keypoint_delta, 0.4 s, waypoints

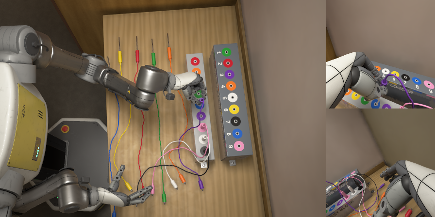R -104 1247 58, 56 50 66, 76 0 -65, 104, tips 9 -10 133, 25 112 135, 7 113 135, -11 113 131. L 128 1209 338, 43 79 -44, -75 4 -66, 2, tips 16 -37 135, 17 -63 136, 7 -48 68, -11 -46 60. Base. Camera 1460, -1 97 24, 100 1 0

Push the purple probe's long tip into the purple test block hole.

R500500500500500500500500500i500500500m500500500r500500500 L507522487519480486511482482t503483495i503516494m500500500r500500500 B500500500
